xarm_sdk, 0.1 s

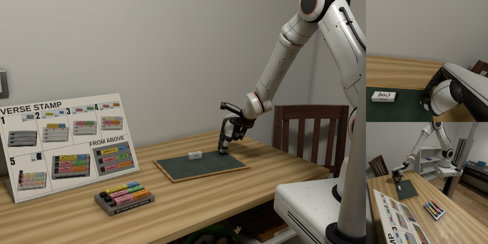R 713 124 33, 13 28 -95, 98 -21 7, 3, tips 21 49 176, 23 83 178, 10 63 91, -14 58 81, -31 59 73. Camera -533 620 548, 92 -24 -29, -25 -97 2
arm.set_servo_cartesian([713.4, 123.9, 33.5, 175.8, -17.4, 79.1])
arm.set_gripper_position(16)
arm.move_thumb(21.3, 48.9, 176.2)
arm.move_index(22.6, 82.7, 177.8)
arm.move_middle(9.5, 62.7, 90.5)
arm.move_ring(-14.2, 58.3, 80.6)
arm.move_little(-30.6, 58.8, 73.2)

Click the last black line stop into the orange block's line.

arm.set_servo_cartesian([713.5, 124.0, 33.6, 175.8, -17.4, 79.1])
arm.set_gripper_position(0)
arm.move_thumb(22.3, 60.9, 172.2)
arm.move_index(24.6, 69.9, 173.5)
arm.move_middle(9.5, 63.2, 89.4)
arm.move_ring(-14.2, 60.2, 80.0)
arm.move_little(-30.6, 59.7, 72.3)
